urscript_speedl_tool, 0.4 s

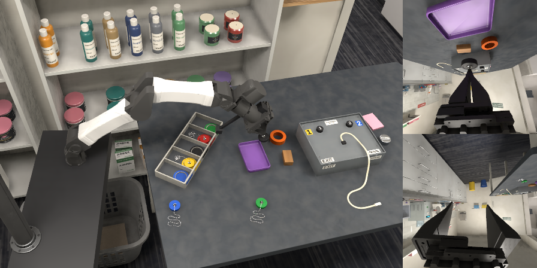R -156 1067 262, 85 52 9, -2 -14 99, 75. L 241 1123 975, 74 67 7, -9 -1 100, 0. Camera 1254, 2 76 65, 100 -3 0

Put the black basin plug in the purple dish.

speedl(in_tool([0.000, 0.000, 0.000, 0.00, 0.00, 0.00]), a=5) # right
rq_move(0) # right
speedl(in_tool([0.101, -0.003, 0.022, 0.00, 0.09, -0.01]), a=5) # left
rq_move(255) # left
